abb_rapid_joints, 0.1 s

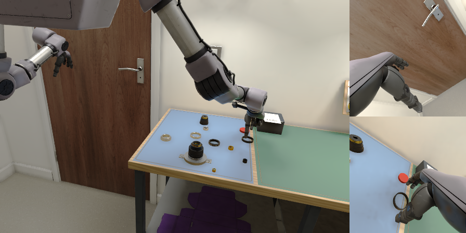R joints 6 35 63 42 -37 -9, 462 -575 53, 0 1 -100, 98 -17 0, 82, tips 15 -2 124, 25 95 125, 5 95 126, -11 40 66, -27 38 59. L joints -13 8 128 -11 -68 2, 419 353 252, 17 30 -94, -98 -2 -18, 96, tips 15 12 123, 26 -105 124, 5 -106 125, -16 -106 122, -40 -102 103. Torso joints 699. Base. Camera -592 -474 544, 89 21 -40, 25 -97 5
T_ROB_R: MoveAbsJ [5.9,34.7,63.3,42.3,-37.2,-9.0], vmax, fine, tool0;
T_ROB_R: g_MoveTo 81.9;
T_ROB_R: Set_thumb [14.9,-2.0,124.3];
T_ROB_R: Set_index [24.9,95.1,125.3];
T_ROB_R: Set_middle [5.0,94.8,125.6];
T_ROB_R: Set_ring [-11.3,40.0,65.7];
T_ROB_R: Set_little [-27.1,37.6,59.2];
T_ROB_L: MoveAbsJ [-13.0,8.0,127.5,-11.5,-67.9,1.6], vmax, fine, tool0;
T_ROB_L: g_MoveTo 96.0;
T_ROB_L: Set_thumb [15.0,12.0,123.1];
T_ROB_L: Set_index [25.9,-105.4,124.4];
T_ROB_L: Set_middle [5.0,-106.2,125.3];
T_ROB_L: Set_ring [-16.1,-106.3,121.7];
T_ROB_L: Set_little [-39.7,-102.0,103.2];
Set_torso [698.9];
Set_base [0.0,0.0,0.0];

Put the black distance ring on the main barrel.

T_ROB_R: MoveAbsJ [8.8,33.9,58.6,43.6,-36.2,-12.7], vmax, fine, tool0;
T_ROB_R: g_MoveTo 82.3;
T_ROB_R: Set_thumb [14.8,-2.0,124.3];
T_ROB_R: Set_index [24.8,95.3,125.3];
T_ROB_R: Set_middle [5.0,95.0,125.6];
T_ROB_R: Set_ring [-11.5,40.0,65.8];
T_ROB_R: Set_little [-27.3,37.5,58.9];
T_ROB_L: MoveAbsJ [-13.1,8.1,127.6,-11.3,-67.9,1.7], vmax, fine, tool0;
Set_base [0.0,0.1,0.0];
